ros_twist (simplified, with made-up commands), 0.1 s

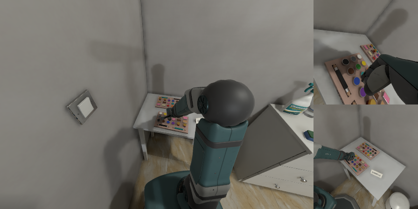R 511 -10 61, 0 0 -100, 100 -5 0, 0, tips 25 48 82, 16 54 126, 6 44 80. Base. Camera 22 160 687, 72 -11 -68, -15 -99 0

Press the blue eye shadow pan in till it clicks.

twist: {linear: {x: 0.000, y: 0.001, z: -0.011}, angular: {x: 0.00, y: 0.00, z: 0.00}}
gripper: {position: 0.000}
thumb: {thumb_x: -0.005, thumb_y: -0.016, thumb_z: -0.008}
index: {index_x: 0.006, index_y: -0.019, index_z: -0.007}
middle: {middle_x: 0.000, middle_y: 0.000, middle_z: 0.000}
cmd_vel: {linear: {x: 0.000, y: 0.000}, angular: {z: 0.00}}
